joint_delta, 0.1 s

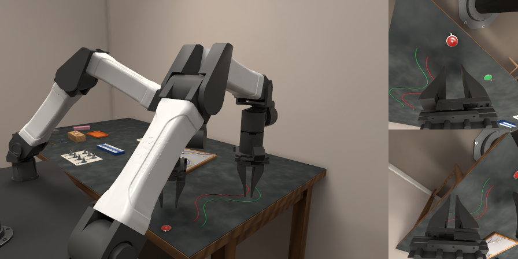R joints 16 46 60 75 89 -27, 468 -202 92, -1 1 -100, -68 73 1, 12. L joints 50 43 75 63 96 101, 330 -60 45, 8 8 -99, -78 63 -1, 34. Camera -28 -618 394, 60 77 -23, 79 -61 1

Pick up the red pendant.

L541539450523501510500
